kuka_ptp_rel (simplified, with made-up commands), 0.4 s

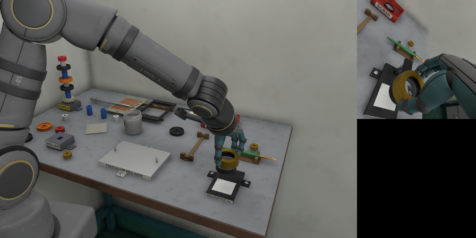R joints 19 21 -45 111 63 34 -75, 346 -365 102, 0 0 -100, 85 -53 0, 52, tips 13 7 105, 18 72 105, 3 71 106. Torso joints 533. Base. Camera -274 -381 505, 87 19 -45, 22 -98 1

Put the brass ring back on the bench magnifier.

PTP_REL {A1 -33.41, A2 21.63, A3 -31.06, A4 0.63, A5 -13.44, A6 -2.46, A7 65.81}
GRIP(35.0)
SET_thumb({thumb_x 3.4, thumb_y 32.8, thumb_z -13.8})
SET_index({index_x -0.3, index_y -22.2, index_z -6.0})
SET_middle({middle_x -0.5, middle_y -11.4, middle_z -3.6})
